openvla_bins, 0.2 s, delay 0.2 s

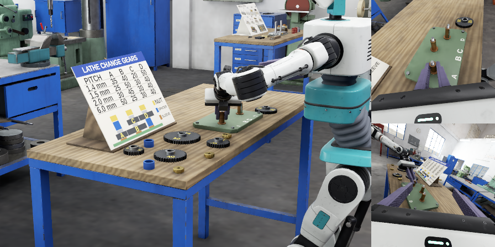R 347 -212 2342, -90 18 -41, -44 -44 78, 128. L 136 -29 2153, 2 45 89, 100 2 -3, 20. Base. Camera 1441, 0 -97 -26

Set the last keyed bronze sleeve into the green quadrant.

128 128 128 128 128 128 255 128 128 128 128 128 128 63 128 128 128
